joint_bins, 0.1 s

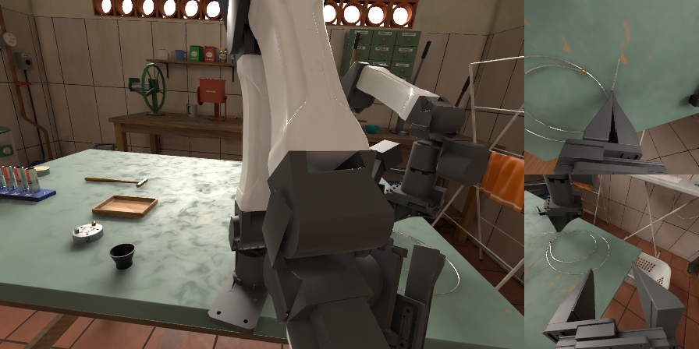R joints -59 -6 146 60 26 49, 269 -321 116, 68 60 -42, 73 -62 29, 64. L joints 53 46 64 72 90 25, 293 -40 20, -2 3 -100, 46 89 1, 0. Camera 163 -642 301, -26 91 -32, 95 29 6

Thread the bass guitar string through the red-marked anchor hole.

136 128 117 142 139 109 193 129 127 127 130 127 130 0
